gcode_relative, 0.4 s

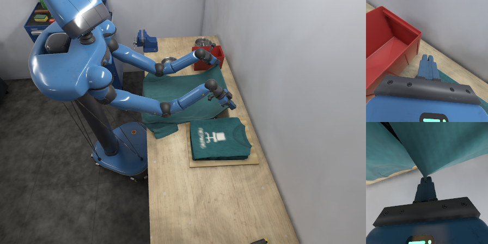R 816 -242 1010, 69 -21 -69, 29 96 0, 2. L 828 197 1009, 73 32 -61, 43 -90 4, 2. Base. Camera 350 -1011 1991, 11 57 -81, 99 -15 3

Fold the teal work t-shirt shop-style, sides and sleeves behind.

T1 G91 G1 X33.9 Y-1.4 Z-41.5 A0.5 B2.0 C-1.6 S3.0
T2 G91 G1 X34.3 Y-0.3 Z-41.3 A0.2 B2.7 C0.5 S0.0
